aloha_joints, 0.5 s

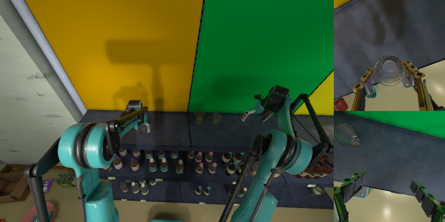R joints 32 50 98 5 81 -32, 671 -545 158, 17 0 -98, 1 -100 0, 116. L joints 1 32 127 1 80 -11, 625 185 85, 17 -2 -99, -17 -99 -1, 67. Torso joints 486. Camera 60 1 799, 73 3 -68, 4 -100 0
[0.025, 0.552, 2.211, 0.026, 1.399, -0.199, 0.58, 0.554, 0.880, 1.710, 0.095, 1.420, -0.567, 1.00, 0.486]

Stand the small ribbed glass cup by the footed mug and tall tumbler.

[-0.235, 0.596, 2.172, -0.013, 1.396, 0.063, 0.49, 0.554, 0.879, 1.710, 0.096, 1.420, -0.567, 1.00, 0.486]
